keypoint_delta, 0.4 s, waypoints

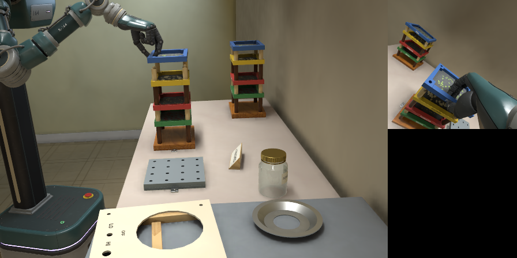R -141 173 1227, 25 97 0, 97 -25 0, 8, tips 15 35 123, 23 58 125, 6 58 125, -10 43 56, -22 42 51. Base. Camera 469, -1 33 94, 100 4 0

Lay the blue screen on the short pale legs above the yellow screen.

R504515499502498500487503501t502516495i499491497m500489494r500500500l500500500 B500500500
